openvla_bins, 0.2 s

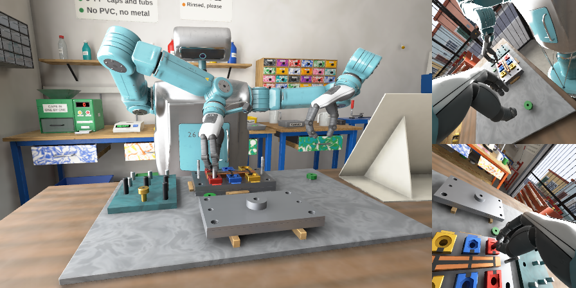R -5 54 612, 5 99 14, -34 15 -93, 1, tips 14 39 124, 25 58 126, 6 53 124. L 308 -33 678, 0 98 19, 96 -5 26, 41, tips 15 -18 124, 23 -74 126, 7 -74 125. Base. Camera 1136, 0 -98 -19

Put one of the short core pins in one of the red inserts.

128 132 129 128 128 128 0 128 128 128 127 127 128 128 128 128 128 128 128 128 128 128 109 128 128 128 128 128 128 128 128 128 128 128 128
